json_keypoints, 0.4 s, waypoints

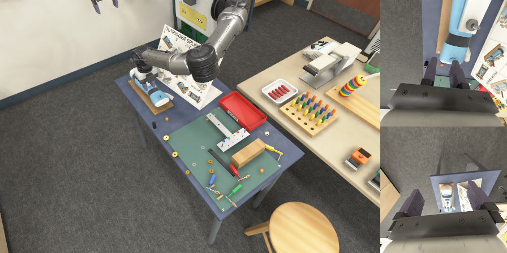R 380 -360 340, 0 0 -100, -100 -1 0, 94. L 451 100 155, 0 0 -100, -100 7 0, 30. Base. Camera 817 871 927, -38 -46 -80, -77 64 -1
{"right": {"points": [379.6, -359.7, 460.3, 436.8, -358.9, 340.4, 322.8, -360.2, 340.3]}, "left": {"points": [450.7, 100.0, 274.7, 425.7, 101.4, 154.7, 475.6, 98.0, 154.7]}, "base": [0.0, 0.0, 0.000]}

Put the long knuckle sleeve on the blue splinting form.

{"right": {"points": [379.7, -359.7, 460.5, 436.8, -359.1, 340.6, 322.8, -360.3, 340.5]}, "left": {"points": [520.5, 219.8, 190.3, 495.7, 221.6, 70.3, 545.5, 217.8, 70.3]}, "base": [-0.2, 0.1, 0.000]}
